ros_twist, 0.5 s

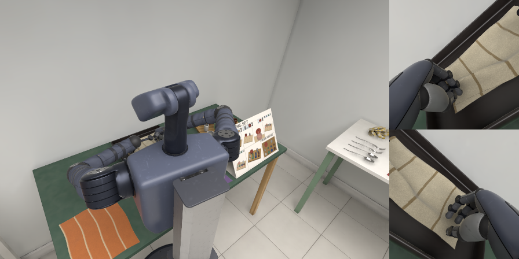R 639 -175 826, 8 2 -100, 97 24 9, 11, tips 12 35 126, 28 60 123, 4 62 124, -10 40 65, -22 39 59. L 616 18 825, 13 1 -99, -99 -6 -13, 0, tips 15 -55 117, 23 -49 122, 5 -42 117, -10 -41 63, -21 -39 57. Base. Camera -408 223 1760, 68 -43 -59, -49 -87 7

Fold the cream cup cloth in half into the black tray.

right_twist: {linear: {x: -0.015, y: 0.001, z: -0.003}, angular: {x: 0.00, y: 0.00, z: 0.00}}
right_gripper: {position: 0.013}
right_thumb: {thumb_x: 0.004, thumb_y: -0.003, thumb_z: -0.002}
right_index: {index_x: -0.005, index_y: 0.000, index_z: 0.005}
right_middle: {middle_x: 0.003, middle_y: -0.003, middle_z: 0.001}
right_ring: {ring_x: 0.000, ring_y: 0.000, ring_z: 0.000}
right_little: {little_x: 0.000, little_y: 0.000, little_z: 0.000}
left_twist: {linear: {x: -0.001, y: -0.002, z: -0.002}, angular: {x: 0.00, y: 0.00, z: 0.00}}
left_gripper: {position: 0.012}
left_thumb: {thumb_x: 0.000, thumb_y: 0.000, thumb_z: 0.000}
left_index: {index_x: 0.000, index_y: 0.000, index_z: 0.000}
left_middle: {middle_x: 0.000, middle_y: -0.003, middle_z: 0.002}
left_ring: {ring_x: 0.000, ring_y: 0.003, ring_z: 0.007}
left_little: {little_x: -0.001, little_y: 0.000, little_z: 0.003}
cmd_vel: {linear: {x: 0.000, y: 0.000}, angular: {z: 0.000}}
